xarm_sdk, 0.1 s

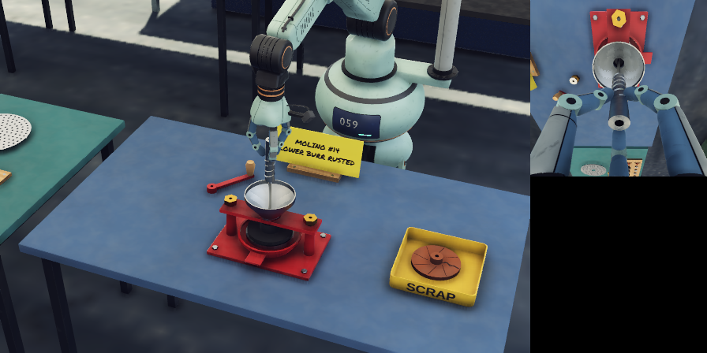R 624 -67 1066, 0 -1 -100, 86 -50 0, 17, tips 0 -16 147, 15 8 147, -14 9 146. Base. Camera 2041 475 2047, -77 -30 -57, -36 93 0
arm.set_servo_cartesian([624.3, -66.7, 1066.0, 179.9, 0.6, 59.7])
arm.set_gripper_position(100)
arm.move_thumb(0.0, -15.6, 146.5)
arm.move_index(14.7, 7.8, 146.5)
arm.move_middle(-14.3, 9.0, 146.2)
base.move(0.0, 0.0, 0.0)

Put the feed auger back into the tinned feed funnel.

arm.set_servo_cartesian([624.3, -66.7, 1046.0, 179.9, 0.6, 59.7])
arm.set_gripper_position(12)
arm.move_thumb(0.0, -9.2, 143.6)
arm.move_index(7.2, 2.4, 142.5)
arm.move_middle(-6.5, 4.1, 142.3)
base.move(-0.1, 0.0, 0.0)
